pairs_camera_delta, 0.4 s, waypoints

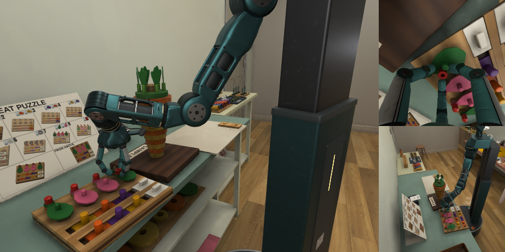R -236 145 772, 1 95 30, -12 30 -95, 33, tips 0 -25 153, 21 12 152, -21 12 153. Base. Camera 1185, -3 -95 -30

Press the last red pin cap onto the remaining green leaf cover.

position x=+0 y=+0 z=+0 rotation rx=-0.1 ry=+0.0 rz=+0.0 grip=-10 thumb thumb_x=+0 thumb_y=+5 thumb_z=+0 index index_x=-4 index_y=-2 index_z=+0 middle middle_x=+5 middle_y=-3 middle_z=+0 | base forward=+0 left=+0 turn_left=+0.0
